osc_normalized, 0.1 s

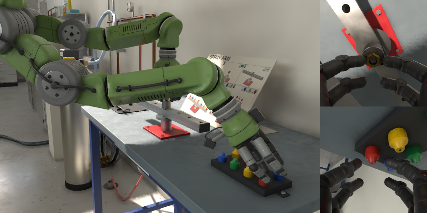R 577 -547 54, 45 -45 -77, 71 71 0, 35, tips 18 -25 146, 18 25 146, -18 26 147, -18 -26 147. L 571 -95 118, 0 0 -100, 85 -53 -1, 22, tips 18 20 131, 18 -19 130, -18 -18 130, -18 18 130. Base. Camera 86 -923 328, 47 85 -23, 88 -48 1

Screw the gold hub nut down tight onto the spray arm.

[0.000, 0.000, 0.000, 0.000, 0.000, 0.000, 0.45, 0.000, 0.000, 0.000, 0.000, 0.000, 0.000, 0.000, 0.000, 0.000, 0.000, 0.000, 0.000, 0.021, -0.005, -0.003, -0.001, 0.008, 0.340, 0.65, 0.000, 0.000, 0.000, 0.000, 0.000, 0.000, 0.000, 0.000, 0.000, 0.000, 0.000, 0.000, 0.000, 0.000, 0.000]
